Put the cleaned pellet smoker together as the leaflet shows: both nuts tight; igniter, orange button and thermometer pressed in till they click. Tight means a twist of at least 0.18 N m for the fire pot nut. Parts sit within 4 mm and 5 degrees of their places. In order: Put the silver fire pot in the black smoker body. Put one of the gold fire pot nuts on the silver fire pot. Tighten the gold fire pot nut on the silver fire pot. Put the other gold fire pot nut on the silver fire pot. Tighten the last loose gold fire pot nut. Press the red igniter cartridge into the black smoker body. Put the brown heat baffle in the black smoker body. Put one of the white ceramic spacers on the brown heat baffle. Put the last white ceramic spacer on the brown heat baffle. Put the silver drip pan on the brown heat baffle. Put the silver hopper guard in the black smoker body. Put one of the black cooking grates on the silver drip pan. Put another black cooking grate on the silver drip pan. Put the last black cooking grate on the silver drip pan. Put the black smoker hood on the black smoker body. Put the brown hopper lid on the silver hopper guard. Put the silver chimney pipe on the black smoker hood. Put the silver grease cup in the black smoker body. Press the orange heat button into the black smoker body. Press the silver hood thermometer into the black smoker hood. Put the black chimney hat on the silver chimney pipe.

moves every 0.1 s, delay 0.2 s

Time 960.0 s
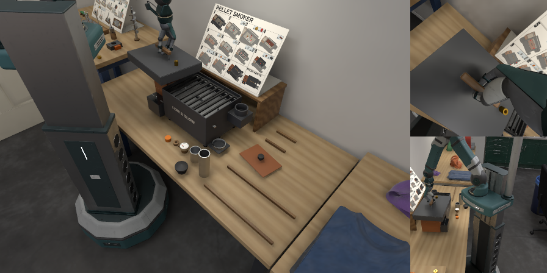C545 R454650539454581463564559550000t515547622i520561623m504555624e420515522

R530498472
R530498473500499499500
R531499474500498499500t501513495m501491495
R531499474500498499500
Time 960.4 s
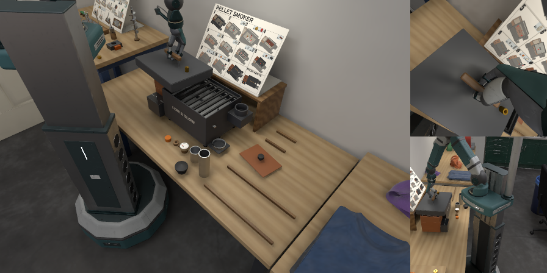C545 R465651527454581463563559550000t515547622i520561623m504555624e425517517

R531499474500498498500
R531499475500498498500
R532501476500497499500
R531505477
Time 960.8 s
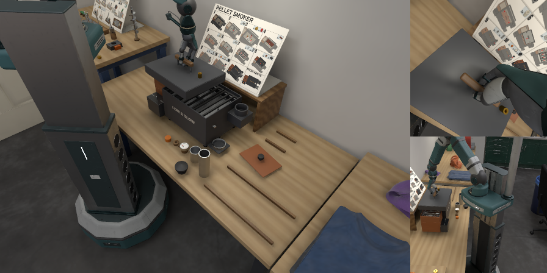C545 R478651515456581462563559552000t515546622i521561623m504555624e431521511

R530508480500498499500
R524510485
R517510491
R508505496
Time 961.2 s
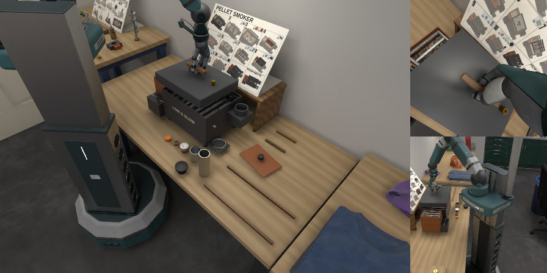C545 R492655506457581460561559553000t515547622i521561623m504555624e439529506

hold
hold
hold
R500497501500500499500
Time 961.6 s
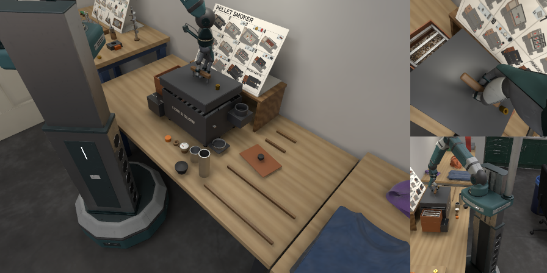C545 R495658504457581460561559553000t515547622i521561623m504555624e442533504

hold
R500497501
hold
hold
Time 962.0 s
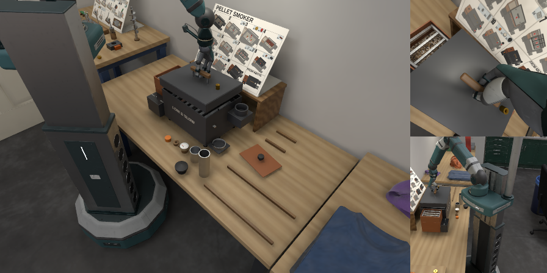C545 R495658504458581460561558554000t515547622i521561623m504555624e442533504

R500498501
R501500503
R502501504500501499500
R502502504
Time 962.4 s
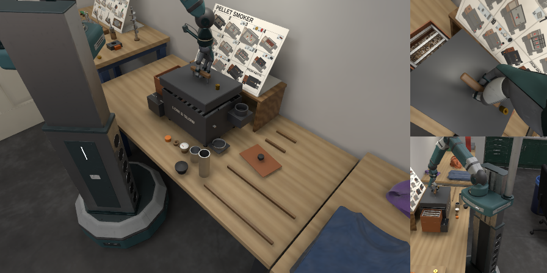C545 R495658504458581460561558554000t515547622i521561623m504555624e442533504

R501502503
R500502502
R500502502
R500502502
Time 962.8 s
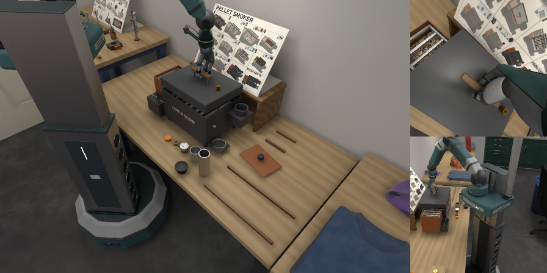C545 R496660505458581460562558553000t515547622i521561623m504555624e443534505

R500501502
R500500502
R500501501
R500502500
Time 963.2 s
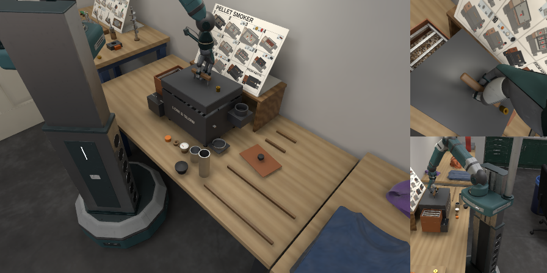C545 R496662506458581460562558553000t515546622i521561623m504555624e444536505

R500502499
R500502499
R500502499
R500502499
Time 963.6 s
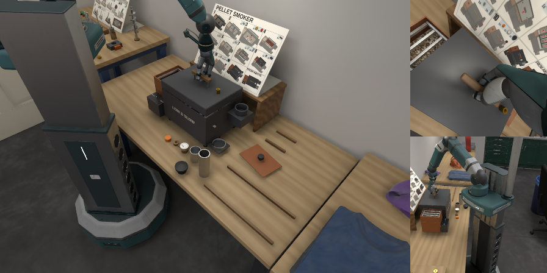C545 R496664505458581460562558553000t515546622i521561623m504555624e445537505

R500500499
R500500499500501500500
hold
hold
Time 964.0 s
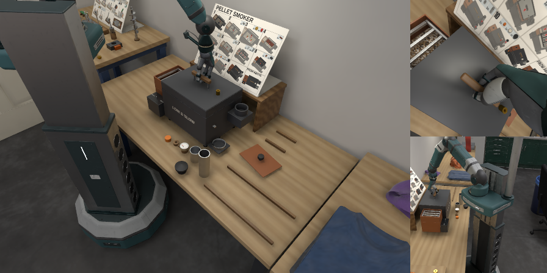C545 R496665505458582460562558553000t515546622i521560623m504555624e446538505

R500500500
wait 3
R500500499
R501501498
R501501497t503513494
R501502497
hold
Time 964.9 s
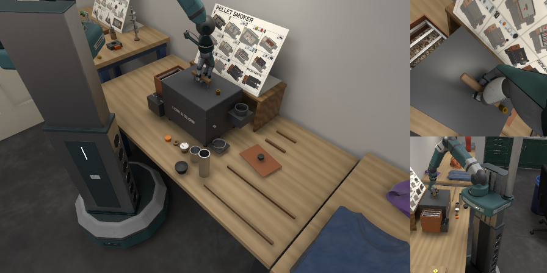C545 R496665505458582461562558553000t515546622i521560623m504554624e446538505

R501501498
R501500499
hold
hold
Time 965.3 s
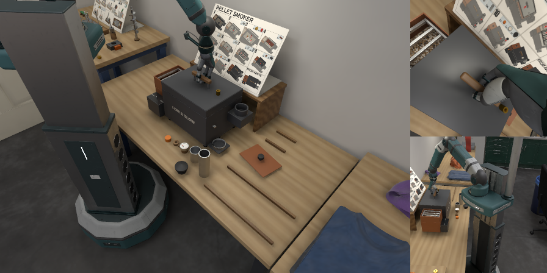C545 R496666504458582461562558553000t516546622i521558623m504552623e446538504

R501498500t501513495m500495498
hold
hold
R500498501
R500497500
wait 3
R500500500t501512495
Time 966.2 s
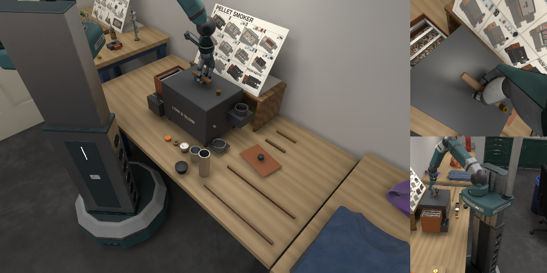C545 R496666504457581461562558552000t516546622i521559623m504553623e446538504

Rt500505498i500495499m500497499
Rt500499500i500501500m500501500
Rt500497500i500503500m500503500
Rt500496500i500504500m500505500
Rt500481501i500515501m500511500
Rt500474502i500523502m500518502
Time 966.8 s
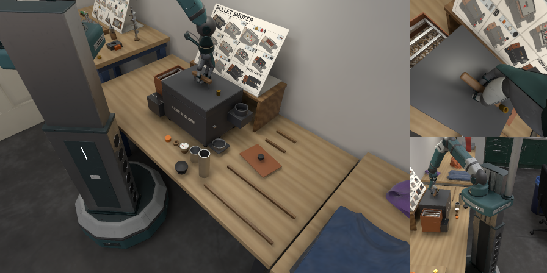C545 R496666504457581461562558552000t516544622i521560623m504554623e446538504

Rt500478502i500517502m500518502
Ri500505501
hold
hold
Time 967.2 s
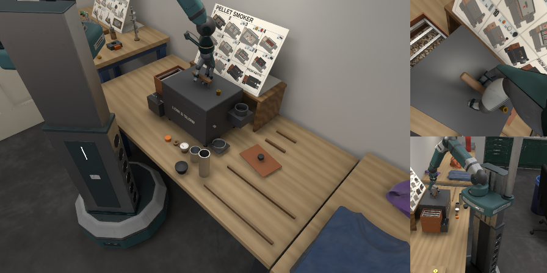C545 R496665504458582461563558552041t515520624i521578625m504573625e446538504

Ri501501500
R499501500
Ri501502500
hold
Ri500503501
